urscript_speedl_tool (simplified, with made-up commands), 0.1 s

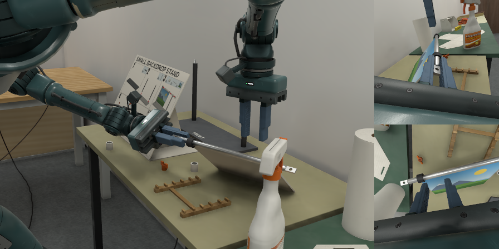R 142 290 837, 3 100 0, -78 2 63, 31. L -6 346 943, 80 0 -60, -54 43 -73, 12. Base. Camera 465, 1 31 95, 100 -2 0

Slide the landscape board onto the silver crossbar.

right: speedl(in_tool([0.034, 0.041, 0.007, -0.18, -0.45, 1.91]), a=5)
right: rq_move(183)
left: speedl(in_tool([0.000, 0.000, 0.000, 0.00, 0.00, 0.00]), a=5)
left: rq_move(255)
set_base([0.000, 0.000, 0.00])
